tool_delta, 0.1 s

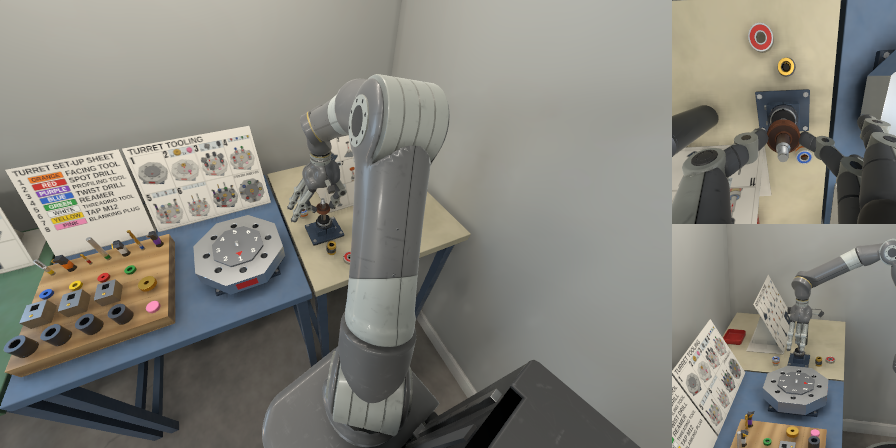R -44 601 657, 0 100 0, -95 0 -30, 40, tips 0 -34 175, 30 103 173, 0 30 178, -30 103 173. Base. Head -37 46. Camera 1584, 0 72 69, 100 0 0

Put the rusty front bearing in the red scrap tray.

R500500468500500500485t500515496i500495502m500478493r500496502
